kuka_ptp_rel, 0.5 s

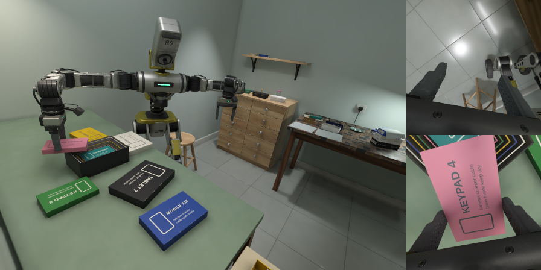R joints 101 69 -97 75 93 -94 -84, 461 -482 122, 0 0 -100, 100 1 0, 84. L joints 92 70 -77 117 98 -104 28, 370 300 162, 0 0 -100, -34 -94 0, 79. Torso joints 336. Base. Camera 1289 -275 526, -82 40 -41, 39 91 11

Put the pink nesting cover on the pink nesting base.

R: PTP_REL {A1 -1.77, A2 -2.51, A3 2.26, A4 11.55, A5 0.54, A6 0.10, A7 -5.78}
R: GRIP(80.6)
L: PTP_REL {A1 -0.02, A2 0.02, A3 -0.01, A4 -0.04, A5 -0.01, A6 0.02, A7 -0.06}
